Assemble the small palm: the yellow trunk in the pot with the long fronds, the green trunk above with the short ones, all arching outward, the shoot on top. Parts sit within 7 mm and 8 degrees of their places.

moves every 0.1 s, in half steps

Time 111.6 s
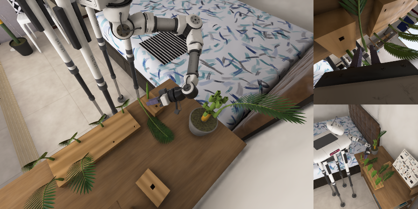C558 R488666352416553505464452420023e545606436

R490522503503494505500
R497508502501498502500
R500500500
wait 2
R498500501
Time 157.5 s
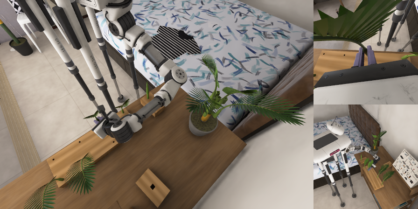C558 R429655322433558545556500583011e524631368

R542402473501462502500e543468540
R544410477502460503500e543472547
R548418484502458503500e543474556
R552424491502458503500e543476563
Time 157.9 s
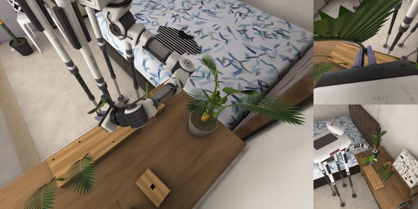C558 R437637318422557525531500595011e533625376

R558430501501458502500
R562436511501460502500
R566442520501460502500
R571448524500460500500e534480600
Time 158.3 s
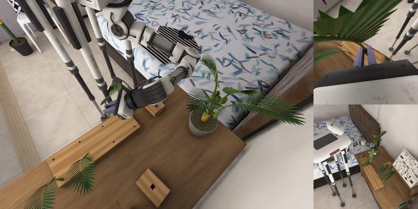C558 R448625318418556505506500600011e541621393

R577454530500458500500e529482610
R580460535500458500500e520486615
R582464538500460500500e510492614
R585468539502460499500e503494618
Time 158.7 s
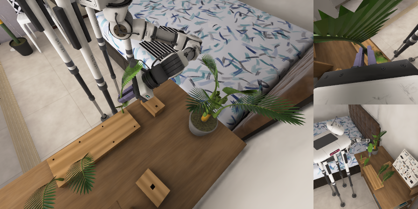C558 R466615325420556478473500596011e545618416

R588472537502460499500e496492613
R590476536502460499500e489490610
R592478535502460499500
R592480532502458499500
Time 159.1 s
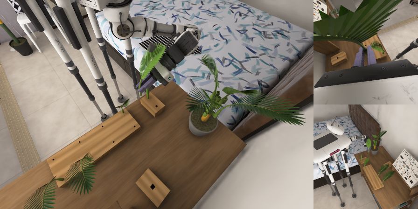C558 R484610333430557457447500585011e543616438

R595482529502458499500
R596484526501458497500e473486582
R596484523501460497500e474482575
R597486521503460498500e476480562
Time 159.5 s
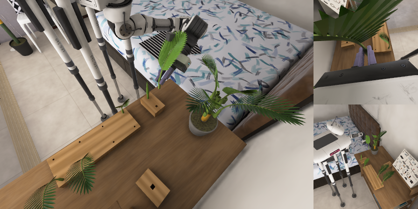C558 R503606338446558439425500566011e538615455

R599486517503458498500e477482552
R601488511502458499500e479480544
R603490508502458499500e483478539
R605490502502458499500e489474529
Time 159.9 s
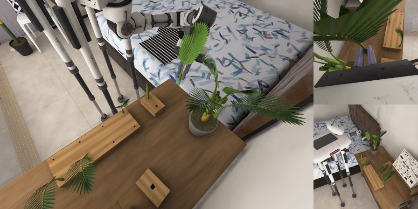C558 R523604341466559427409499542011e534611464

R606492497502458499500e493470520
R607490489502458499500e498466513
R607492482502458499500e507464496
R608494475502460499500e511464491
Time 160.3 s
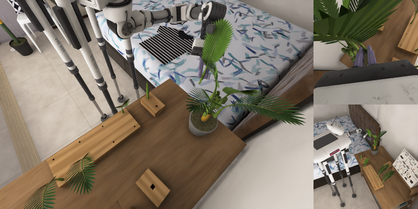C558 R545602339488561421401499514011e533604466

R594494471500466500500e513468486
R571496475500474500500
R541498483499484498500
R518500492
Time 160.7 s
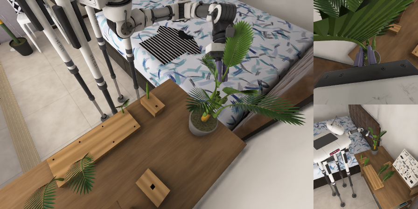C558 R560601334503561421400500496011e536599463

R504500495500498500500
R499500498
hold
hold
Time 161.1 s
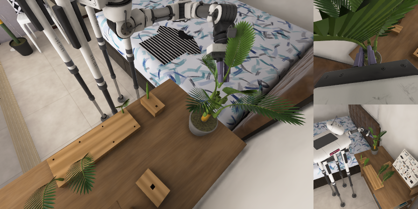C558 R560601334504561421400500495011e536599462

hold
R499500498
R499500494502500499500
R499502489
R498502488501500497500
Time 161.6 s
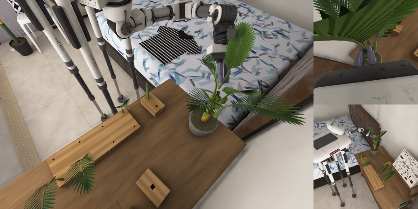C558 R560601333504561421400500495011e536598461

R498502488501500497500
R498500488502500496500
R499500487
R499500487
